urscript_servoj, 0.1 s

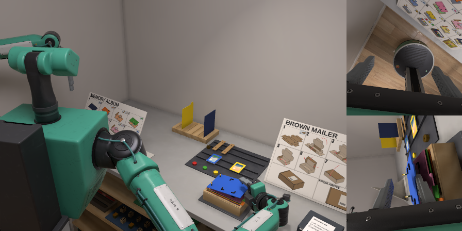R joints 118 138 -122 99 -32 62 -11, 299 -632 106, 83 51 -22, -11 -23 -97, 42. L joints 134 48 -104 114 -56 97 -116, 454 211 394, 0 0 -100, 0 -100 0, 110. Torso joints 597. Base. Camera -703 -574 893, 87 20 -44, 22 -98 0
servoj([2.0621, 2.4078, -2.1280, 1.7273, -0.5651, 1.0855, -0.1869]) # right
rq_move(157) # right
servoj([2.3398, 0.8370, -1.8154, 1.9814, -0.9740, 1.6849, -2.0256]) # left
rq_move(0) # left
set_torso([0.597])
set_base([0.000, 0.000, 0.0000])

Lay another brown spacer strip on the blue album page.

servoj([2.0618, 2.4052, -2.1250, 1.7184, -0.5624, 1.0924, -0.1888]) # right
set_base([0.000, 0.000, -0.0002])
